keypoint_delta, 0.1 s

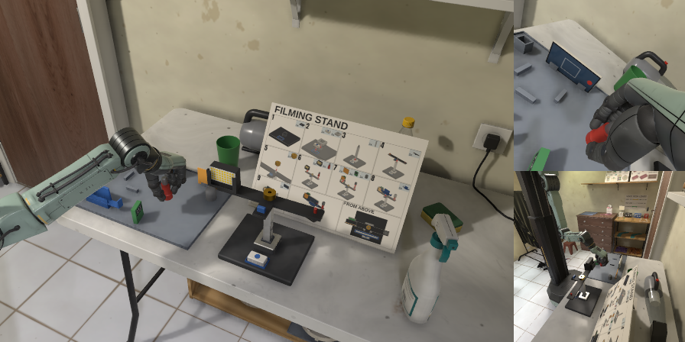R -236 786 906, 0 100 0, 42 0 91, 19, tips 20 37 148, 30 74 149, 7 75 149, -13 49 71. Camera 862, 1 62 79, 100 -2 0

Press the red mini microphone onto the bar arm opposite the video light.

R501449501506500512493500486t502518495i499492497m500492497r500501497
